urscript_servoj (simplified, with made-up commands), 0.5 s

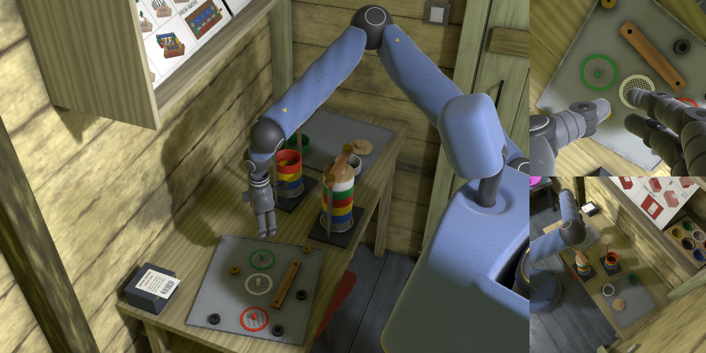R joints 120 8 -110 111 -65 22 40, 625 122 202, 0 0 -100, -88 47 0, 15, tips 0 -19 176, 15 18 177, -15 18 177. Torso joints 636. Base. Camera -272 932 1432, 56 -52 -65, -71 -70 -5
servoj([2.0916, 0.1449, -1.9270, 1.9313, -1.1370, 0.3813, 0.6935])
rq_move(230)
set_thumb([0.000, -0.019, 0.176])
set_index([0.015, 0.018, 0.177])
set_middle([-0.015, 0.018, 0.177])
set_torso([0.636])
set_base([0.000, 0.000, 0.0000])

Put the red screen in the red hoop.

servoj([1.9893, -0.0237, -1.8732, 1.9071, -1.1401, 0.2881, 0.8460])
rq_move(228)
set_thumb([0.000, -0.020, 0.177])
set_index([0.015, 0.019, 0.178])
set_middle([-0.015, 0.019, 0.178])
set_base([0.000, 0.000, -0.0002])
